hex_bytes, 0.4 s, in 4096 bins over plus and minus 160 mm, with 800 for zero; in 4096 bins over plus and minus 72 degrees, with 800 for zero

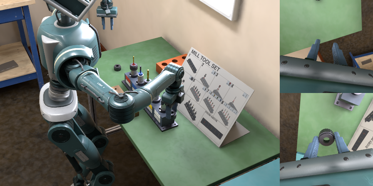R 132 1009 1165, 0 100 0, 53 0 85, 41. L -185 987 1893, -1 100 0, -100 -1 9, 34. Base. Camera 2014, 0 61 79, 100 0 0

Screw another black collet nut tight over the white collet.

9D4A567017F980263BB95800800800800800800B16800800800
